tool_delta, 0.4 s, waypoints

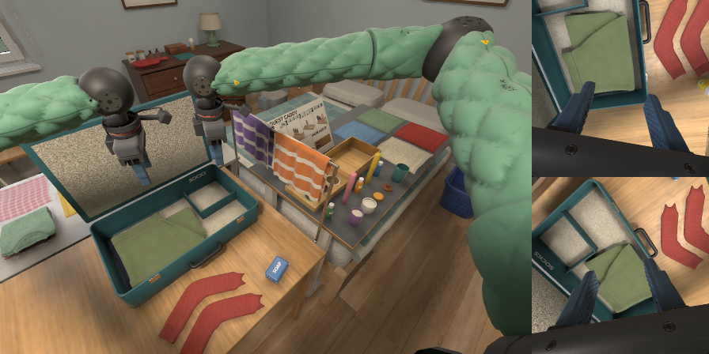R -135 391 508, -3 100 4, 33 4 -94, 52. L -304 390 434, -3 100 4, 32 4 -95, 56. Base. Head -12 42. Camera 1631, 0 69 73, 100 0 0

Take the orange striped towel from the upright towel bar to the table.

R614511476496502542506 L632447479497502542503 B500500500
